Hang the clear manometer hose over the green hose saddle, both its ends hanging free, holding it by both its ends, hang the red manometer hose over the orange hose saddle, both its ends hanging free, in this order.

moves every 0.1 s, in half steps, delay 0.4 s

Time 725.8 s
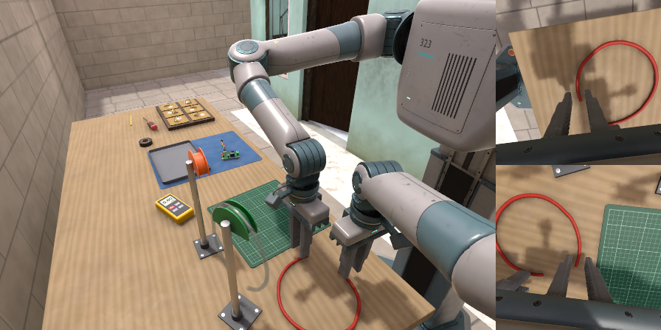C533 R524645370502600499451502587026e496545444 L550645354497600506411500455026e568553271

hold
R502498502500500500474 L502498502500500500474
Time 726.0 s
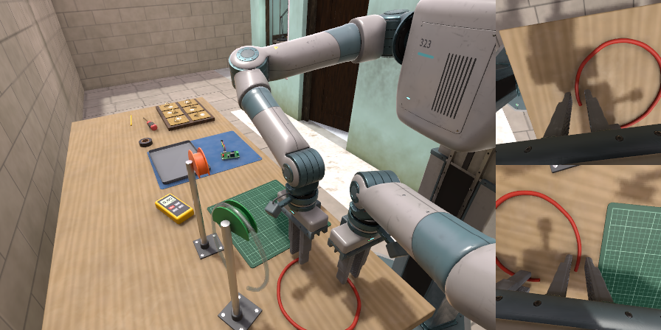C533 R524649370502600499451502587026e496549444 L550649354497600506411500455026e568556271

hold
hold
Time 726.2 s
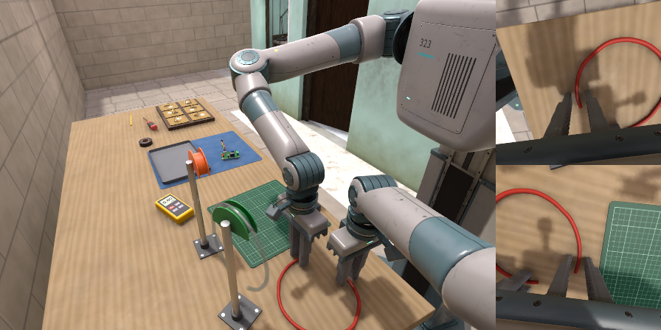C533 R524651370502600499451502587026e497550444 L550651354497600506411500455026e568558272

hold
hold
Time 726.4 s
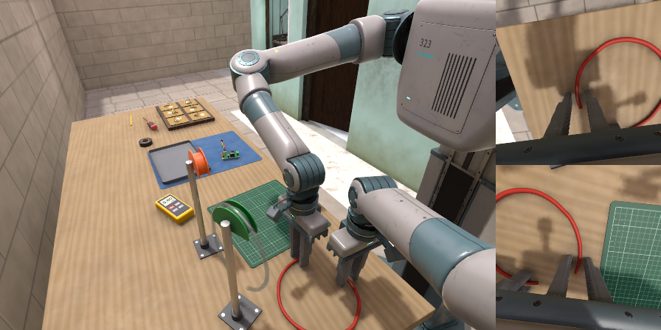C533 R524652369501600499451502587025e497550444 L550652354497600506411500455026e568558272

hold
R500476502 L502476502e494480501
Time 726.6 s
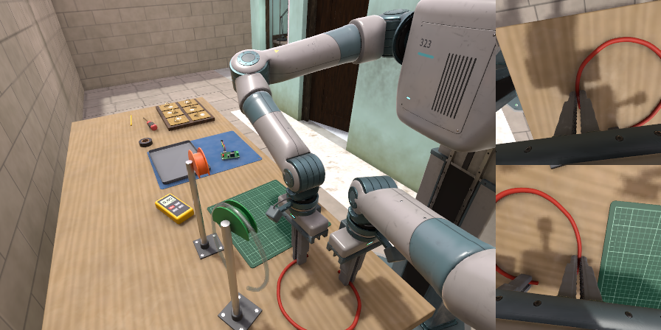C533 R524652369502600499451502587006e497550444 L550651354497600506411500455006e568558272

R499450504 L502450502e493462496
R494418509e491440514 L504420501500508500500e494440490
R490398516500498500500 L506400499500518500500e496424489
R482384527500496500500 L510384494500536500500
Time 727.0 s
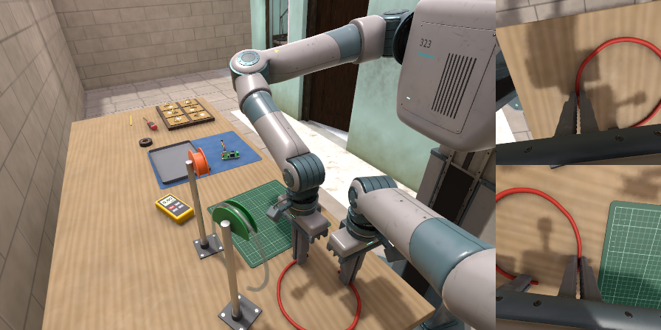C533 R524651369502600499451502587006e497550444 L550651354497600506411500455006e568558272

R478376536500492500500 L510374492498550500500
R474372545500490502500 L510372490496560499500
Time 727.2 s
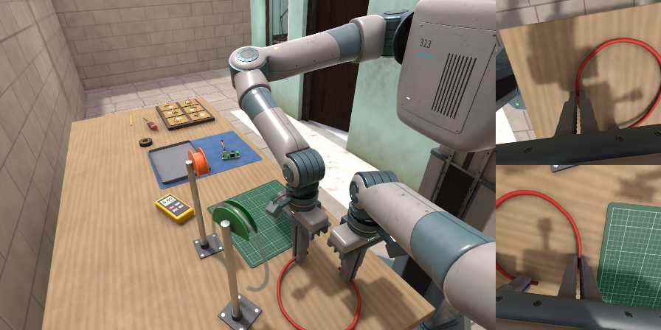C533 R524645370501600498451502587006e496546445 L550645354497600507410500456006e567553271

R471374551499488504500 L506374491494566499500e502390498
R469376557497490505500 L504376491492568498500e500390508
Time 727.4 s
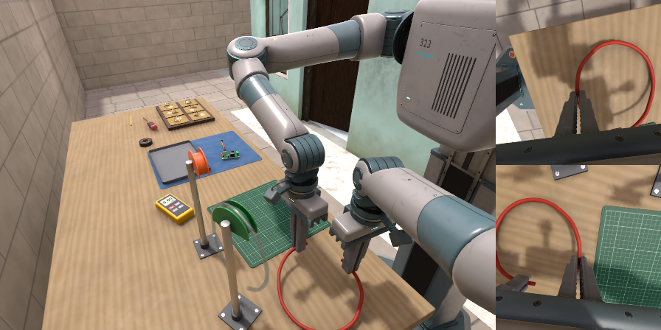C533 R523638371501600498450502587006e495542446 L550638354497600507408500461006e567550270

R469378559494490509500 L497378493488568499500e495390515
R468378563491490512500 L492378498484566501500e483396531
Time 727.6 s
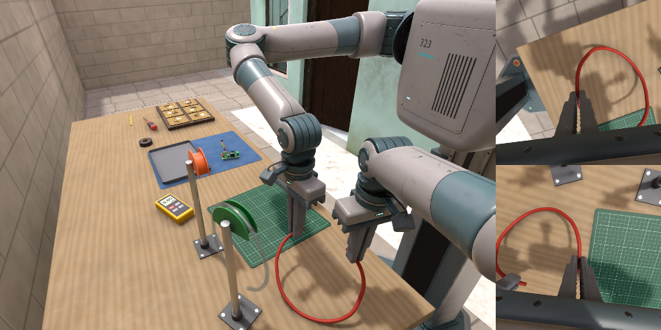C533 R520625374501600498447502585006e494531453 L551625353498600507402499479006e568537268

R470378563490488516500 L485378503479566504500e477396540
R472378563488488518500 L473378513478568506500e473396551
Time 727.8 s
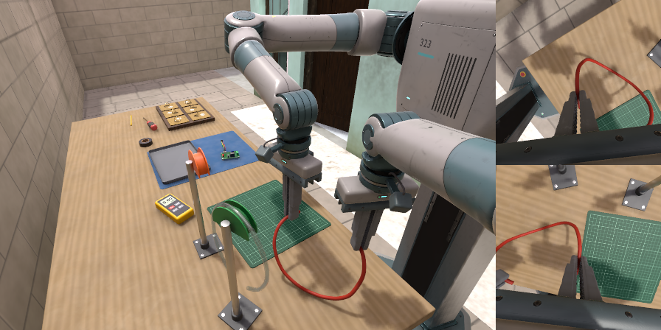C533 R517615379500600497445502583006e493524459 L551615352499600505400499499006e568528268

R474378562488488520500 L461378520477570509500
R474378562486490519500e532434607 L451378528479572512500
